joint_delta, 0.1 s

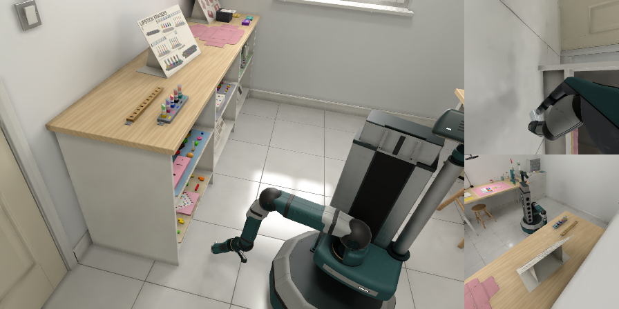R joints 83 81 92 -45 -52, 113 -577 81, -42 -44 -79, 72 -69 0, 8, tips 15 30 124, 16 62 126, 6 44 66. Torso joints 105. Base. Camera 970 -35 1526, -68 -39 -62, -54 84 6

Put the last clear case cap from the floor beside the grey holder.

R500491508501500492t500506499i501495498m500500500 B500500500
